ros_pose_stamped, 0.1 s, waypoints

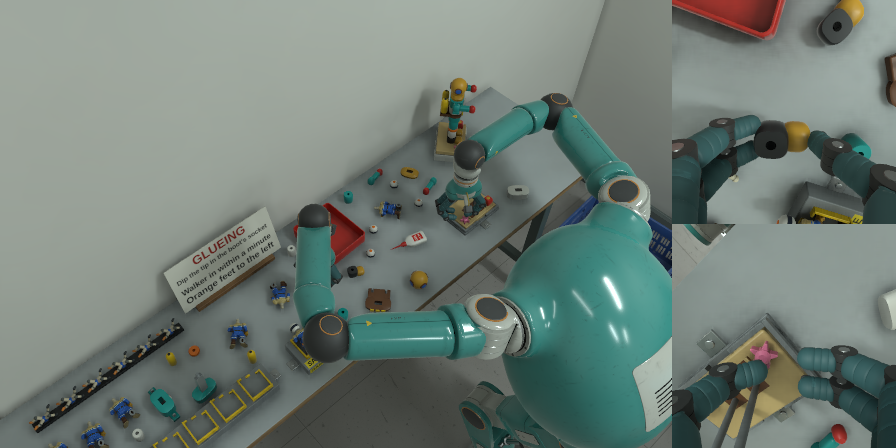R 418 -71 49, 0 -1 -100, 59 81 -1, 21, tips 0 -21 135, 12 17 131, -12 17 131. L 504 337 68, 0 0 -100, -95 -32 0, 36, tips 0 27 145, 12 -26 146, -12 -26 146. Base. Camera -233 862 1475, 47 -38 -80, -65 -76 -3
right_pose: {position: {x: 0.4180, y: -0.0705, z: 0.0494}, orientation: {x: 0.310, y: 0.951, z: -0.007, w: 0.002}}
right_gripper: {position: 0.0213}
right_thumb: {thumb_x: 0.0000, thumb_y: -0.0210, thumb_z: 0.1351}
right_index: {index_x: 0.0115, index_y: 0.0175, index_z: 0.1309}
right_middle: {middle_x: -0.0115, middle_y: 0.0174, middle_z: 0.1308}
left_pose: {position: {x: 0.5036, y: 0.3370, z: 0.0680}, orientation: {x: -0.812, y: 0.584, z: 0.001, w: 0.001}}
left_gripper: {position: 0.0361}
left_thumb: {thumb_x: 0.0000, thumb_y: 0.0271, thumb_z: 0.1452}
left_index: {index_x: 0.0115, index_y: -0.0264, index_z: 0.1461}
left_middle: {middle_x: -0.0115, middle_y: -0.0260, middle_z: 0.1462}
base: {forward: 0.0000, left: 0.0000, turn_left: 0.000}

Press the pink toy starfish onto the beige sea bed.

right_pose: {position: {x: 0.4181, y: -0.0705, z: 0.0491}, orientation: {x: 0.311, y: 0.950, z: -0.005, w: 0.001}}
right_gripper: {position: 0.0194}
right_thumb: {thumb_x: 0.0000, thumb_y: -0.0190, thumb_z: 0.1302}
right_index: {index_x: 0.0115, index_y: 0.0173, index_z: 0.1309}
right_middle: {middle_x: -0.0115, middle_y: 0.0168, middle_z: 0.1307}
left_pose: {position: {x: 0.5037, y: 0.3370, z: 0.0682}, orientation: {x: -0.812, y: 0.584, z: 0.001, w: 0.001}}
left_gripper: {position: 0.0218}
left_thumb: {thumb_x: 0.0000, thumb_y: 0.0171, thumb_z: 0.1428}
left_index: {index_x: 0.0115, index_y: -0.0179, index_z: 0.1442}
left_middle: {middle_x: -0.0115, middle_y: -0.0176, middle_z: 0.1442}
base: {forward: -0.0001, left: 0.0002, turn_left: 0.000}
